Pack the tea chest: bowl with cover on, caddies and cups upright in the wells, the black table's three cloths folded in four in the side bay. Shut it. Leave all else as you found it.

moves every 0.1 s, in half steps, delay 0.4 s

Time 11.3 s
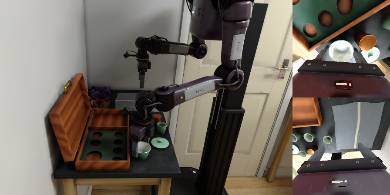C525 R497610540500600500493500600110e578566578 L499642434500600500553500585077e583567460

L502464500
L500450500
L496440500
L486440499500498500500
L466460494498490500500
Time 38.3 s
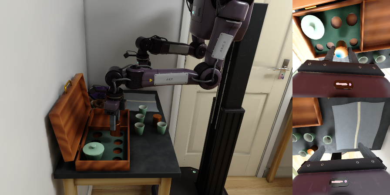C525 R497610540500600500493500600110e578566578 L469624449500600500519500598042e559566458

L464522496
L486536499
L500534500
L504520500
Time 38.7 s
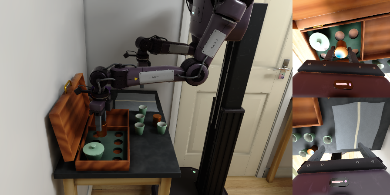C525 R497610540500600500493500600110e578566578 L455625447500600500519500598042e545562457

L502506502
L502500502
hold
hold
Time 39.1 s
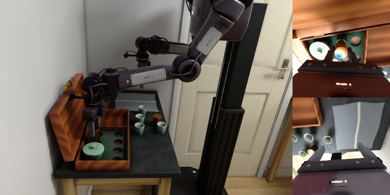C525 R496610540500600500493500600110e578566578 L450632446500600500519500598042e539558456

L502500502
L502504502
L502506500
L502508500
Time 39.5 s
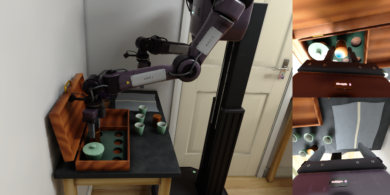C525 R497610540500600500493500600110e578566578 L450633446500600500519500598042e538558455

L504508500
L502506502
L502508502
L502508502
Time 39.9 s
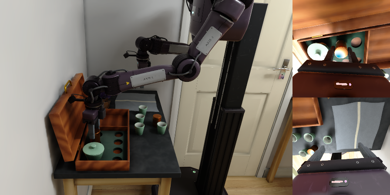C525 R497610540500600500493500600110e578566578 L450634446500600500519500598042e538558455

L504506500
L502506500
L502506500
hold
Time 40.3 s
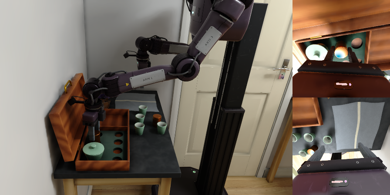C525 R497610540500600500493500600110e578566578 L450636447500600500519500598042e537558455

L504498500
hold
hold
hold
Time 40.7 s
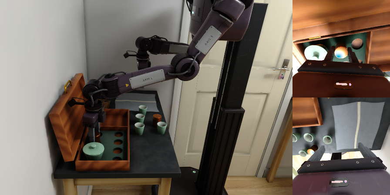C525 R497610540500600500493500600110e578566578 L450638446500600500519500598042e537557455

hold
hold
L502498502500498500510
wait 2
L502498500
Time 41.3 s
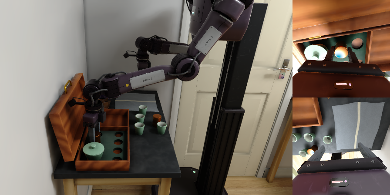C525 R497610540500600500493500600110e578566578 L450638446500600500519500598042e537558455

hold
hold
hold
hold
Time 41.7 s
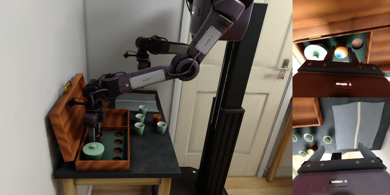C525 R497610540500600500493500600110e578566578 L450638447500600500519500598048e537558455

hold
hold
hold
L504496500
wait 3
L502490502
L502476502
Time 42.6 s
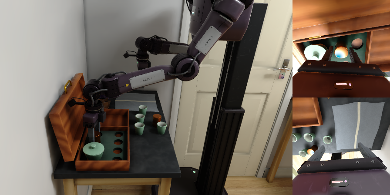C525 R497610540500600500493500600110e578566578 L450637446500600500519500598052e537558455

L504456502
L510444505500502500500
L527452518500506500500
L550470533500510500500
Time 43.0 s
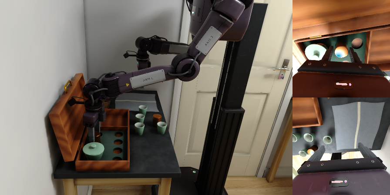C525 R497610540500600500493500600110e578566578 L450636446500600500519500598052e537558455

L563486542500512500500
L567496547500512500503
L567500547500512500500
L567502547500512498500
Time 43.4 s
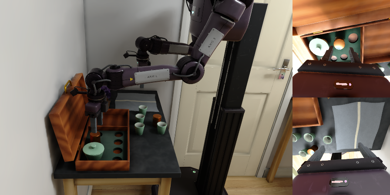C525 R497610540500600500493500600110e578566578 L454626449500600500521500598052e542560457

L567502547500512498500
L567502547500512500500
L567500545500512500500
L567500547502512498500
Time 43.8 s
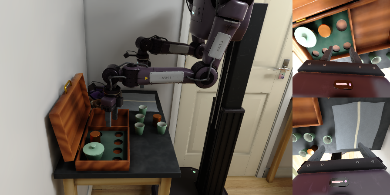C525 R497610540500600500493500600110e578566578 L468625459499600500530501595055e557566460

L567500547502512498503
L567502547500512500500
L567502545500512500500
L567500545500512500504
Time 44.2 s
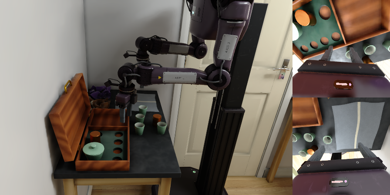C525 R497610540500600500493500600110e578566578 L482625469499600500539501592055e571567460

L567500545500512500500
L567500547500512500500
L565500546500512500500
L565504544502512498500
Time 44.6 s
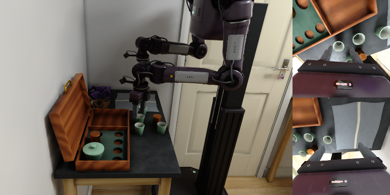C525 R497610540500600500493500600110e578566578 L497626479500600500547500588059e584567458

L554516536502510498500
L540526527500506500500
L523528516500504500500
L508524505
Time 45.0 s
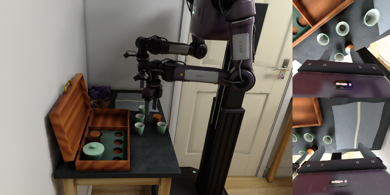C525 R497610540500600500493500600110e578566578 L511626490499600500555501583059e592565452

hold
L500502500
hold
hold
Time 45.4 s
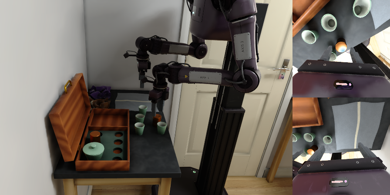C525 R497610540500600500493500600110e578566578 L518631494500600500559500581059e595564447

L502502500
L502508500
L502514500
L502520500
L502522500
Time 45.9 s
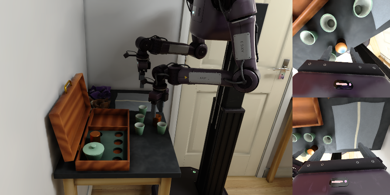C525 R497610540500600500493500600110e578566578 L518632494500600500559500581059e594564448

L502520500500498500500
L502516500
L502510500
hold
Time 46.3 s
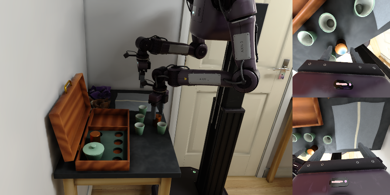C525 R497610540500600500493500600110e578566578 L518636494500600500559500581059e594564448

hold
hold
L502498500500500500496
hold
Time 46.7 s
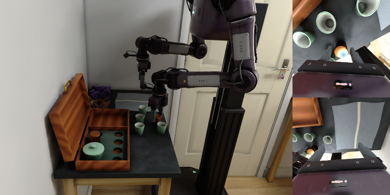C525 R497610540500600500493500600110e578566578 L518639494500600500558500581059e593564448

L502500500500500500496
L502500500
L502500500500500502496
hold
L500498500500500500496
hold
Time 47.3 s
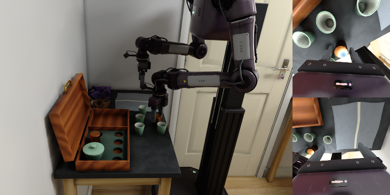C525 R497610540500600500493500600110e578566578 L518639494500600500558500581055e593564448

hold
L502500500500500500496
hold
L504498500500500500496
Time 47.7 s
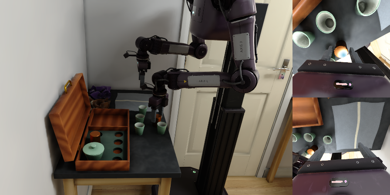C525 R497610540500600500493500600110e578566578 L518639494500600500558500581055e593564448

hold
L502500500500500500496
hold
L502500500500500500496
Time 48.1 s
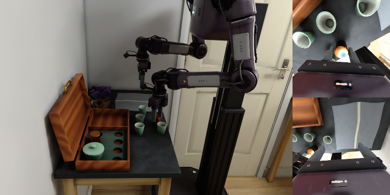C525 R497610540500600500493500600110e578566578 L518639494500600500558500581047e593564448

L502500500500500500505
hold
hold
hold
L502492500
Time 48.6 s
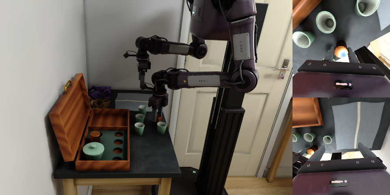C525 R497610540500600500493500600110e578566578 L518639494500600500558500581042e593564448

L502480500
L500466500
L500452500
L500442500
L498440500
L481454491498496500500
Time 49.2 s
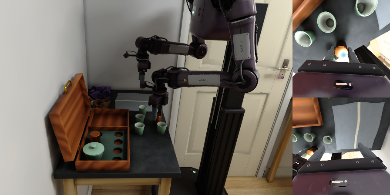C525 R497610540500600500493500600110e578566578 L518637494500600500558500581042e594564448

L459470481498494500500
L447486476500492500500
L444496474500492500500
L444498472500492502500
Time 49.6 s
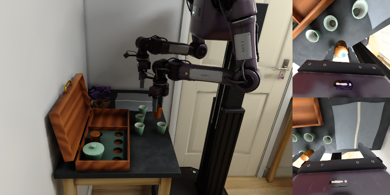C525 R497610540500600500493500600110e578566578 L517625494500600500558500581042e595563448

L444498472500492502500
L444498472500492502500
L444498472500492500500
L444498472498492500500
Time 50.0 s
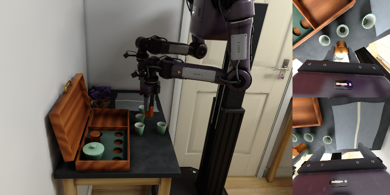C525 R496610540500600500493500600110e578566578 L505622489500600500553500585042e590566454

L444498472498492502500
L444498472500490502500
L444498474500490500500
L444498474500492500500
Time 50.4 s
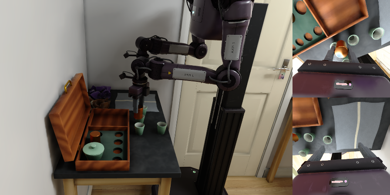C525 R497610540500600500493500600110e578566578 L493622482500600500548500588042e581567459

L444498472500492502500
L444498472500492502500
L444496472500492502500
L444496472500492500500
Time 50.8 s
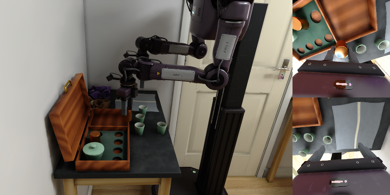C525 R497610540500600500493500600110e578566578 L480622476501600500542500591042e570567461

L444498472500492500500
L444498472500490502500
L446500474498492502500
L450508475498492500500
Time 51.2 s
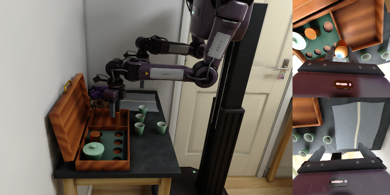C525 R497610540500600500493500600110e578566578 L467622470500600500536500593042e559566462

L455518479500492502500
L475532488500496502500
L494540496
L504534498
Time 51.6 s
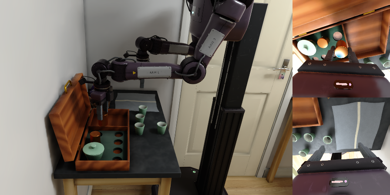C525 R497610540500600500493500600110e578566578 L454623464500600499530501595042e546562461

L504522500
hold
hold
hold
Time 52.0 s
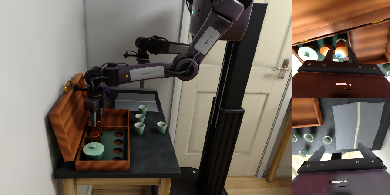C525 R496610540500600500493500600110e578566578 L449630462500600499527501596042e539559460

L502500500
L502504500
L502506500
L502508502
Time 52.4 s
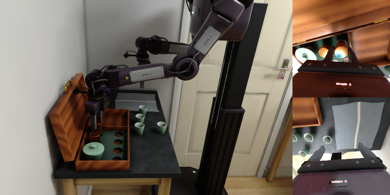C525 R497610540500600500493500600110e578566578 L449633462500600499527501596042e538558460

L502508502
L502506500
L502506500
L504508500
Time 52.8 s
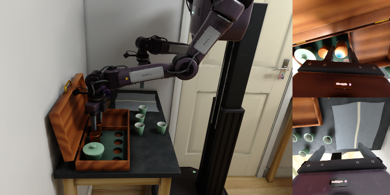C525 R497610540500600500493500600110e578566578 L449634462500600499527501596042e538558460

L504508500
L502506500
L502504500
hold
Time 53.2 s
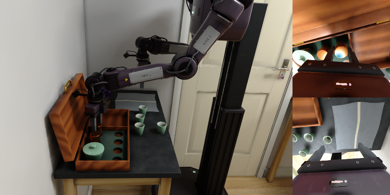C525 R497610540500600500493500600110e578566578 L449636462500600499527501596042e537558460

hold
L502502502500500500510
L502502502500500500508
hold
hold
